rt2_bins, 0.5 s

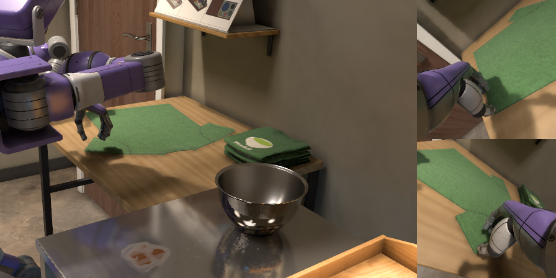R 355 106 47, 0 0 -100, 99 -13 0, 33, tips 15 23 124, 21 71 125, 4 71 125, -12 72 122. L 484 403 47, 0 0 -100, -99 12 0, 34, tips 15 -22 124, 21 -71 125, 4 -71 125, -12 -72 122. Base. Camera -237 -1280 628, 55 75 -36, 82 -58 5

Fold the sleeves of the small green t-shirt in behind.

0 129 128 116 128 128 128 166 128 128 128 128 128 128 128 128 128 128 128 128 129 127 115 128 128 128 165 128 128 128 128 128 128 128 128 128 128 128 128 128 128 128
